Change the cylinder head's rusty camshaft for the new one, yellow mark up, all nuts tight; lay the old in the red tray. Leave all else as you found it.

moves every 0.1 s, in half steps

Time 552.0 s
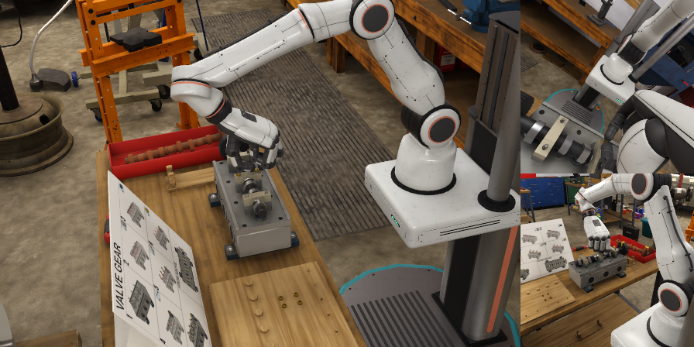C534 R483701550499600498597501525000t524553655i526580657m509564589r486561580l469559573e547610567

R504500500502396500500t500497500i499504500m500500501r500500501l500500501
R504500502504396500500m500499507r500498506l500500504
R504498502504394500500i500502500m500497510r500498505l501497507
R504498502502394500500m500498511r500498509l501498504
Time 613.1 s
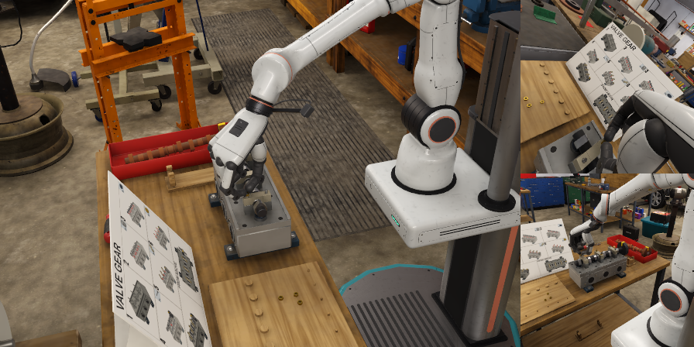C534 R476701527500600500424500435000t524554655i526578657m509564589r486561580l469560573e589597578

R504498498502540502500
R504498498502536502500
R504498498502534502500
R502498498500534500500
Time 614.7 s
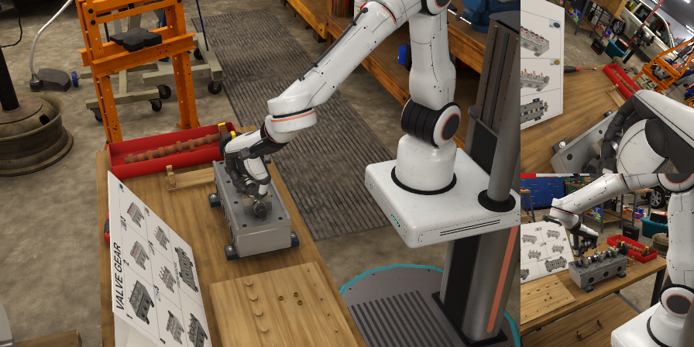C534 R478701527500600499442500581000t524554655i526578657m509564589r486561580l469560573e576600565

R500502494500594498500
R500502494500596498500
R498502496500598498500
R498502496500602498500
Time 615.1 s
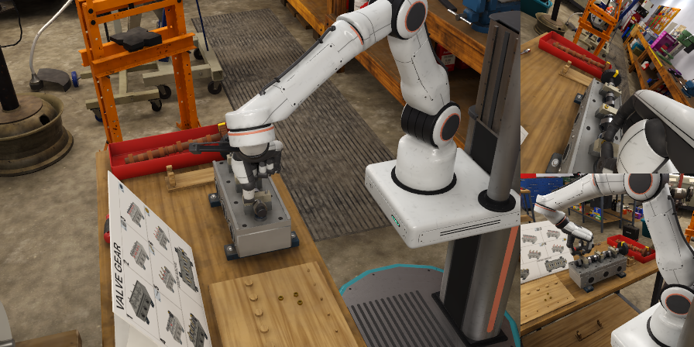C534 R479701526499600499512501599000t524554655i526578657m509564589r486561580l469560573e559608553

R496502498500602498500
R496502498498604498500
R496502500498604498500
R496502500498602498500
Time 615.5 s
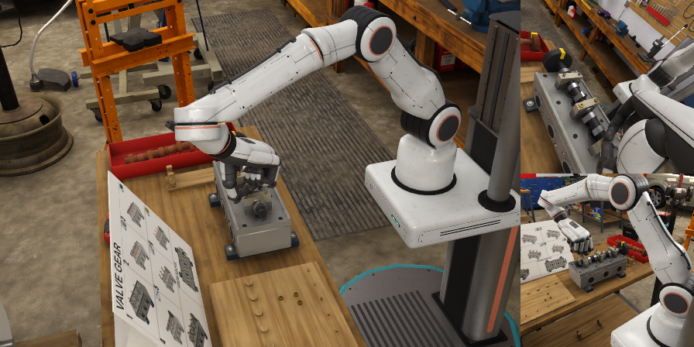C534 R478701525500600500579500562000t524554655i526579657m509564589r486561580l469560573e543617551

R496502502498596498500
R496502502496594500500
R498502504496590500500
R498502504496584500500
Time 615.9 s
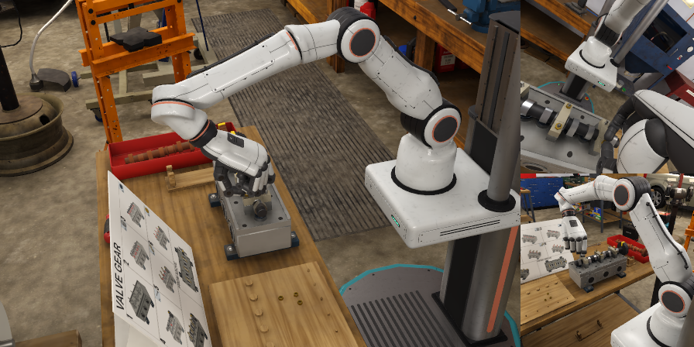C534 R477701525500600500600500504000t524555654i526579657m509564589r486561580l469560573e538619558

R500502504498556500500
hold
hold
hold
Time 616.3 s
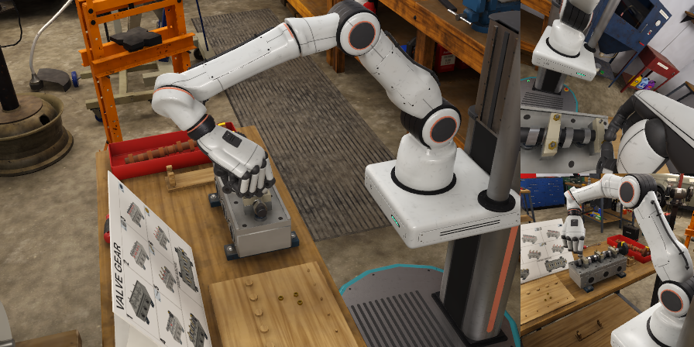C534 R477701525500600500596500471000t524554654i526578657m509564589r486561580l469560573e539617561

R502498502500500500500
hold
hold
hold
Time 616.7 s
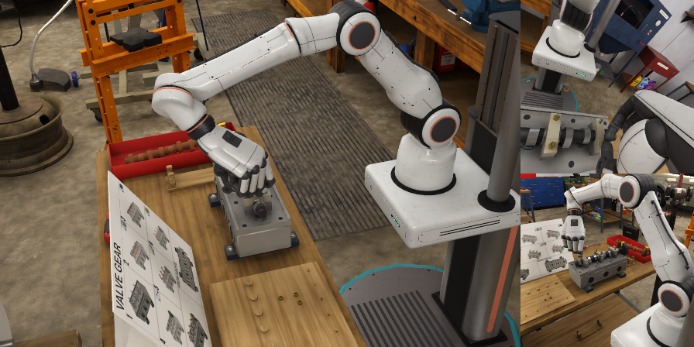C534 R477701525500600500596500471000t524554654i526578657m509564589r486561580l469560573e539617561

R502500504498490502500t501506498i501494497
R502502504498478502500t500501499i500499499
R502502504498450500500t500499500i500501500
R504502504500424500500t500498500i500502500
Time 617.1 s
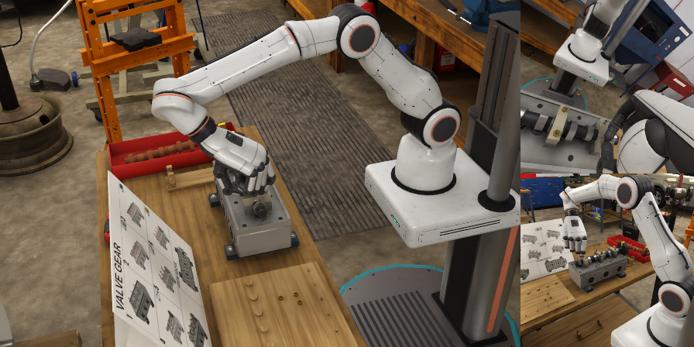C534 R477701525500600498600500498000t524554654i526579657m509564589r486561580l469560573e539618559

R504500502502412500500t500497500i500502500
R504500500502406500500t500497500i499503500
R504500500504402500500t500497500i499504500m500499504r500499502l500499502
R504500502504396500500m500498509r500498506l501497507
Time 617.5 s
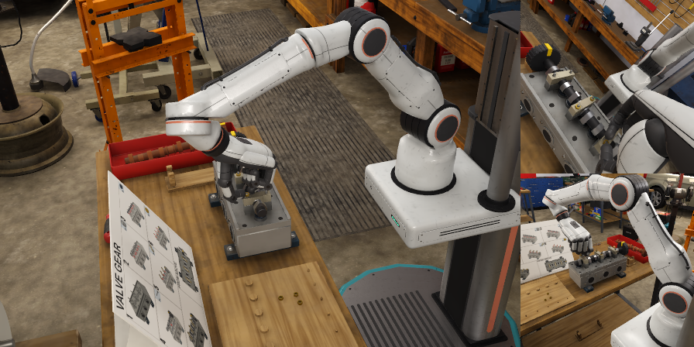C534 R478702525500600498576501565001t524550654i525583657m509564592r486560581l469559574e543618552

R504498502504394500500t501499500m500497511r500498505l500498505
R504498504502394500500m499499510r500496506l501498507
R504496504502394500500i500499499m499500507r500497505l501499506
R504496504502396502500m500500503r500498505
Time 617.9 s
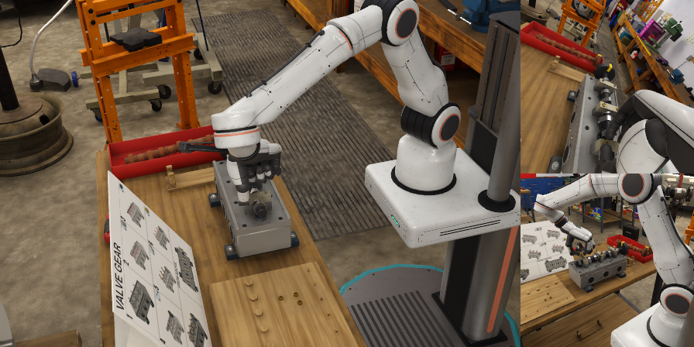C534 R478702526502600499506501600002t524550654i525584657m509561603r486556589l469556582e557609552

R504496504502398502500m500500503
R502496504500402502500r500500503l501500501
R500496504500404502500
R500496504498408504500m500501501r500501502
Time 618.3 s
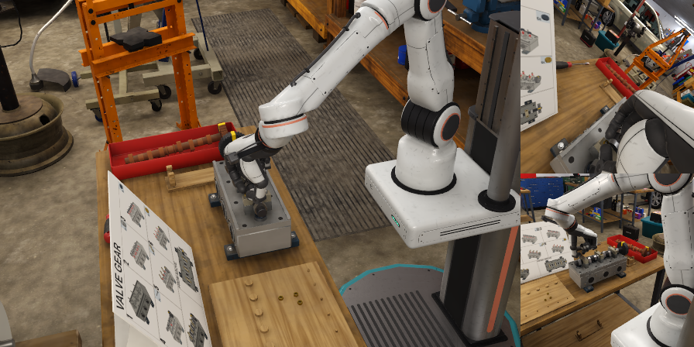C534 R478702527502600501437501578001t525550654i525584657m509561605r486556593l470556584e574600563

R500494504498412502500l500500501
R500494504498414502500r500501501
R498494502498418502500
R498496502496422502500
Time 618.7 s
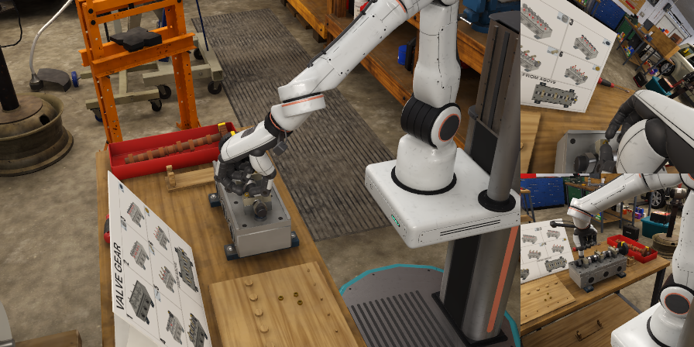C534 R477702527502600501403502524002t525550654i525584657m509562606r486557594l470556585e587597575

R498496502496432502500
R500496504496444502500
R500496502496452502500
R498496502498458502500
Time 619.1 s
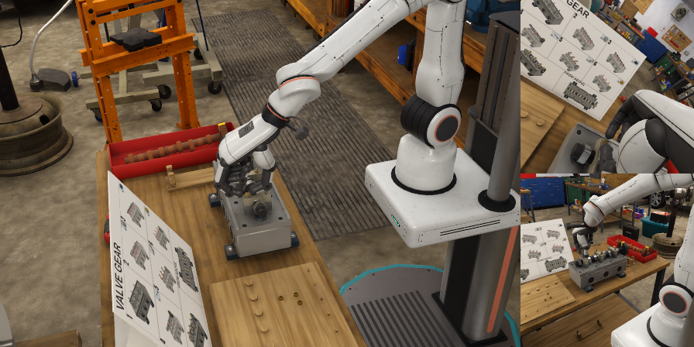C534 R477702527501600501402501482002t525550654i525584657m509562606r486557594l470556585e593597579

R498498502498462502500
R500498500496464502500
R500498500496466502500
R500498500498466500500
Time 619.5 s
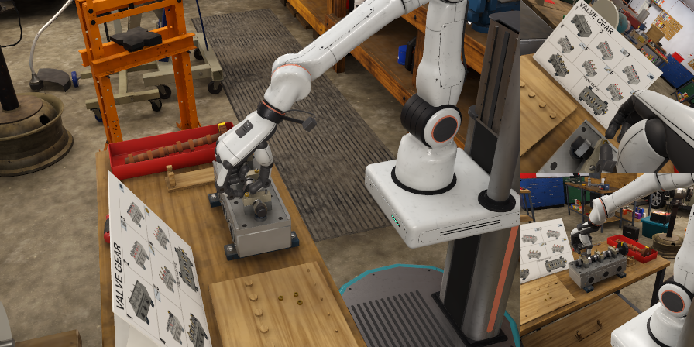C534 R477702527500600501410500456002t525550654i525584657m509562606r486557594l470556585e593597579

R498498500498466500500
R498498500498462500500
R500498502498460500500
R500498500498456498500
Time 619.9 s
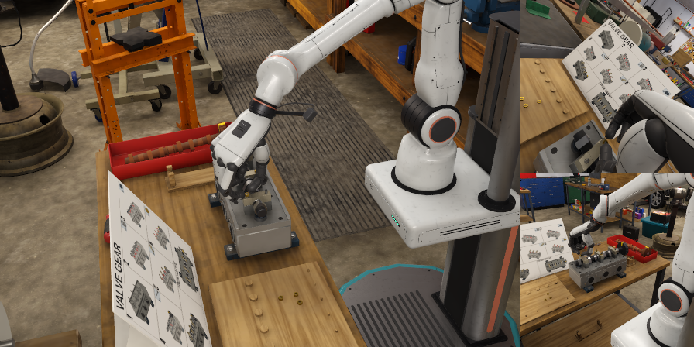C534 R476702527499600501427500432002t525550654i525584657m509562606r486557594l470556585e590597578

R498498500498448498500
R498498500498444500500
R500498500496436498500
R500498498498426498500
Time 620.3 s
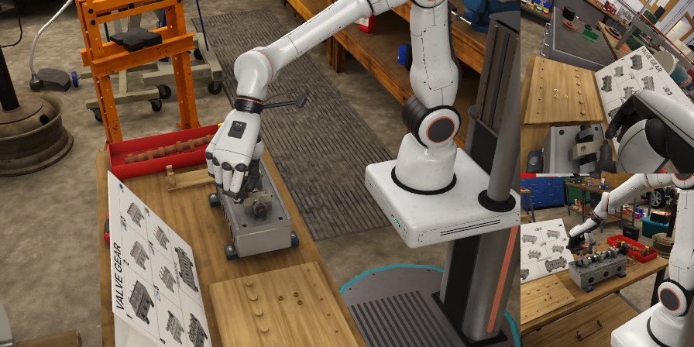C534 R476701526499600500465500406002t525550654i525584657m509562606r486557594l470556585e580598576

R498500500498418498500
R500500498498412496500
R500500498500408496500
R502500498500408496500
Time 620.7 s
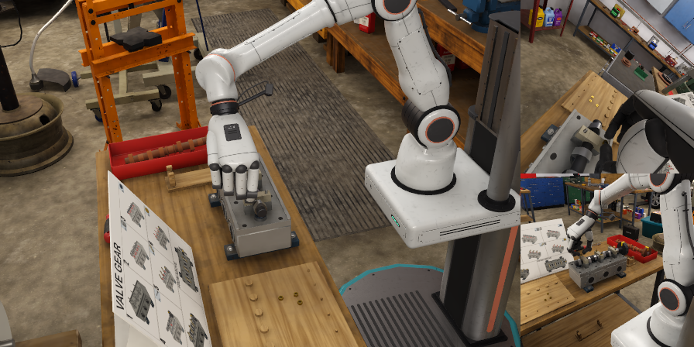C534 R476701526497600499532500405002t525550654i525584657m509562606r486557594l470556585e561603573

R502500498500428496500
R500500500500466496500
hold
hold
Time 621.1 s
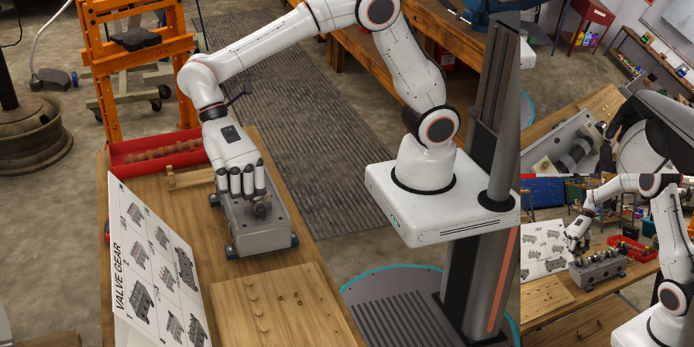C534 R476701525499600499553500415002t525550654i525584657m509562606r486557594l470556585e552607571

hold
R502500500
hold
R504500498
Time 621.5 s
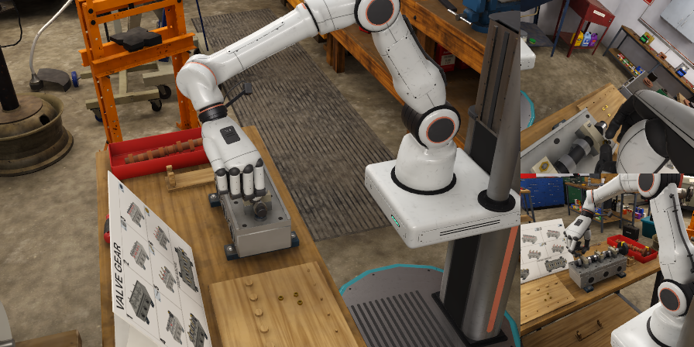C534 R476702525499600499553499415002t525550654i525584657m509562606r486557594l470556585e551608571

hold
hold
hold
R502498502500502500500t500505500i501495500
R502498502500504500500
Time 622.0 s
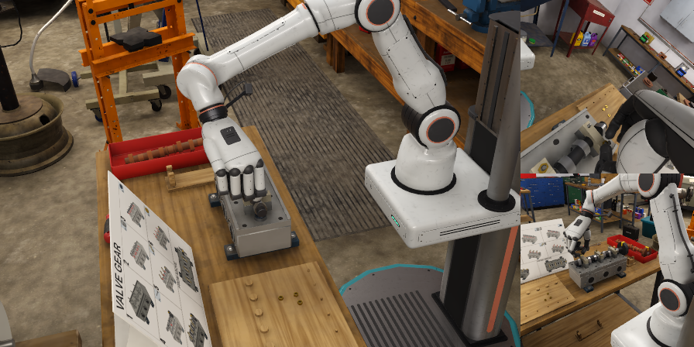C534 R476702525500600499553499415001t525550654i525583657m509562606r486557594l470556585e551608571

R502498502500512500500i501495500
R502498502500520500500t500498500i500495500
R502498502500532500500t500498500i500495500
R502498502500544502500t500503498i500497498m500500499r500500499l500500499
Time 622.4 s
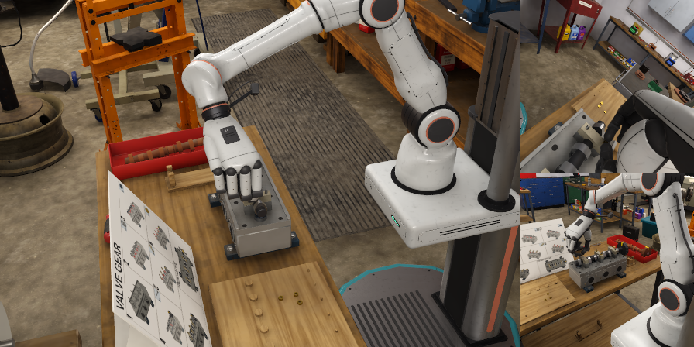C534 R476702525500600499539499408000t524551655i526578657m509562606r486557594l470556585e555606572

R502498504500564502500m500500496r500500497l500500497
R502498506500582502500t501506498i501497498m500500496r500500496l501500496
R502498506500586502500t501505499m500500496r500500496
R502498504500586504500m500500497r500501497l501501497
